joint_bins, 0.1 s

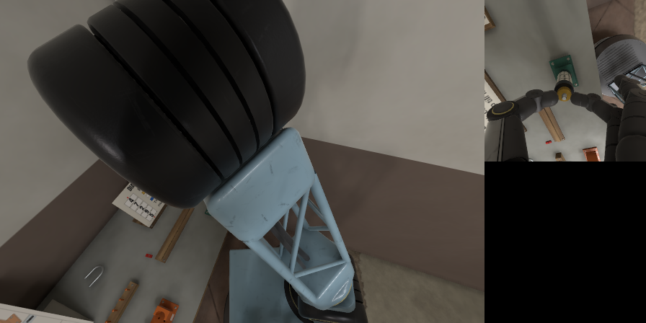R joints -79 25 -44 130 30 36 144, 423 315 123, 0 0 -100, -66 -75 0, 19, tips 0 -23 158, 30 94 176, 0 19 160, -30 94 176. Torso joints 453. Base. Camera 17 200 820, 64 -3 -76, -4 -100 0

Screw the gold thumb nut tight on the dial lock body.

137 126 138 128 121 127 97 43 128 127 128 128 131 127 128 129 128 128 131 127 128 128 128 128
